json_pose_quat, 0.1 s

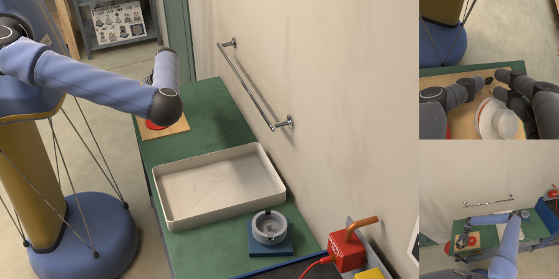R 400 166 59, -51 37 -77, 0 90 43, 13, tips 0 -18 176, 15 17 178, -15 17 178. Base. Camera 784 -1606 1281, -4 77 -64, 100 -1 -7
{"arm": {"position": [0.400, 0.166, 0.059], "rotation": [0.260, 0.061, -0.940, -0.214], "gripper": 0.013, "thumb": [0.000, -0.018, 0.176], "index": [0.015, 0.017, 0.178], "middle": [-0.015, 0.017, 0.178]}, "base": [0.000, 0.000, 0.000]}

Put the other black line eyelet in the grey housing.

{"arm": {"position": [0.399, 0.167, 0.057], "rotation": [0.259, 0.053, -0.940, -0.216], "middle": [-0.015, 0.016, 0.177]}}
